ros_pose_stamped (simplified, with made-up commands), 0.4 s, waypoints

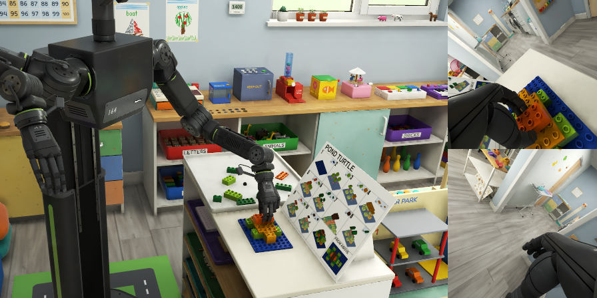R 278 -442 421, -1 0 -100, 92 -39 -1, 81, tips 13 -10 103, 18 89 104, 3 90 105, -11 90 102, -24 88 86. L 497 237 57, 0 0 -100, -71 70 0, 28, tips 13 -19 104, 20 -59 105, 5 -59 105, -8 -34 55, -18 -33 50. Base. Camera 1013 -1094 910, -42 82 -40, 88 47 5
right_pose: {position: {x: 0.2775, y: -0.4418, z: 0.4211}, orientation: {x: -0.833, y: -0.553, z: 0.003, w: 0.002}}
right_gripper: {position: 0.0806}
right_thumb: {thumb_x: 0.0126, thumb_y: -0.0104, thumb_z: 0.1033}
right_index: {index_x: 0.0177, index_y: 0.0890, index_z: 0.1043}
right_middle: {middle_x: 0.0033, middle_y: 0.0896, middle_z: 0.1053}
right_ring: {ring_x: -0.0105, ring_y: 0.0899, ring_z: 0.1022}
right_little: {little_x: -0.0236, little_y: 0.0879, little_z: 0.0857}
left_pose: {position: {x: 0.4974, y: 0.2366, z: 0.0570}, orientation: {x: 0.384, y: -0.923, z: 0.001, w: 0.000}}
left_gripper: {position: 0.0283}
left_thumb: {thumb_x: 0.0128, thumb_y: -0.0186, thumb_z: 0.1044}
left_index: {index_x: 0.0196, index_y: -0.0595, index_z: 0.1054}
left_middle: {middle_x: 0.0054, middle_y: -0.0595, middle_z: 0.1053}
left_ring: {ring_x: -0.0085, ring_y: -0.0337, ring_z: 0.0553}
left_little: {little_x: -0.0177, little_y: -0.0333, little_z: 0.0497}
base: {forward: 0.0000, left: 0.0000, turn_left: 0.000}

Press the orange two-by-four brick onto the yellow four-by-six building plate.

right_pose: {position: {x: 0.2775, y: -0.4417, z: 0.4212}, orientation: {x: -0.833, y: -0.553, z: 0.003, w: 0.001}}
right_thumb: {thumb_x: 0.0125, thumb_y: -0.0103, thumb_z: 0.1033}
left_pose: {position: {x: 0.4981, y: 0.2364, z: 0.0605}, orientation: {x: 0.384, y: -0.923, z: 0.001, w: 0.001}}
left_gripper: {position: 0.0106}
left_thumb: {thumb_x: 0.0178, thumb_y: -0.0606, thumb_z: 0.0834}
left_index: {index_x: 0.0175, index_y: -0.0381, index_z: 0.0973}
left_middle: {middle_x: 0.0049, middle_y: -0.0390, middle_z: 0.0959}
left_ring: {ring_x: -0.0085, ring_y: -0.0338, ring_z: 0.0513}
left_little: {little_x: -0.0169, little_y: -0.0333, little_z: 0.0461}
